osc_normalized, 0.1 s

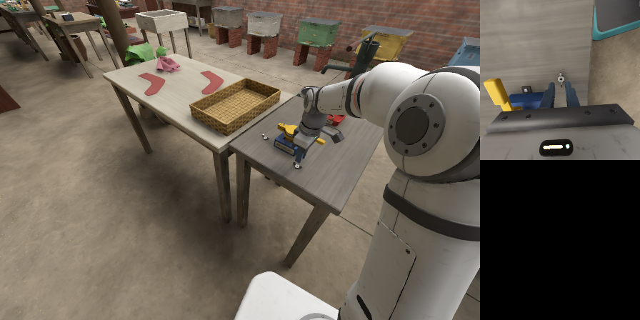R 521 228 57, 1 0 -100, -98 21 -1, 20. Base. Camera -6 190 536, 61 34 -72, 49 -87 0

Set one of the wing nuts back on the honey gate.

[-0.001, 0.000, -0.003, -0.003, 0.011, 0.000, 0.64, 0.000, 0.000, 0.000]
